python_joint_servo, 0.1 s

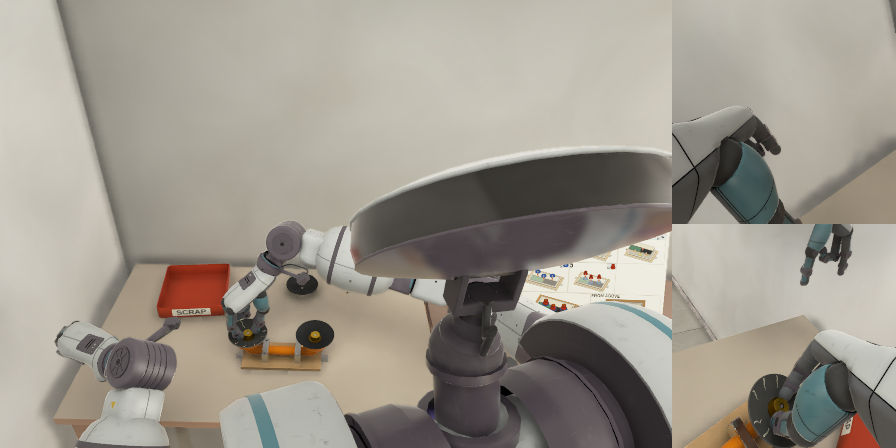R joints 80 19 -66 84 82 -70 -42, 690 129 95, 0 -1 -100, -10 99 -1, 6, tips 21 40 153, 23 78 155, 9 54 82. L joints 21 33 2 131 -16 -86 65, 622 455 191, 46 20 -86, -50 -74 -44, 72, tips 21 5 153, 22 -121 154, 8 -54 93. Torso joints 491. Base. Camera -144 243 980, 77 -30 -57, -34 -94 4
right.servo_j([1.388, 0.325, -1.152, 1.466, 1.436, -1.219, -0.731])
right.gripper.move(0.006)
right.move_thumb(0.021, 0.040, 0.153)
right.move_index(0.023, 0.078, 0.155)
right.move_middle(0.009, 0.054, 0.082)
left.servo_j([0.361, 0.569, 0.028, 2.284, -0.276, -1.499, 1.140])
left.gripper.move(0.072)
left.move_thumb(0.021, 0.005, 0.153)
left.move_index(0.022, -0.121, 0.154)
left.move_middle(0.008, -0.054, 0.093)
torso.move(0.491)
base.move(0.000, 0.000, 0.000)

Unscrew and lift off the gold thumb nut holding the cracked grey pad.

right.servo_j([1.389, 0.324, -1.153, 1.467, 1.434, -1.220, -0.725])
right.gripper.move(0.000)
right.move_thumb(0.023, 0.050, 0.151)
right.move_index(0.025, 0.068, 0.152)
right.move_middle(0.009, 0.054, 0.080)
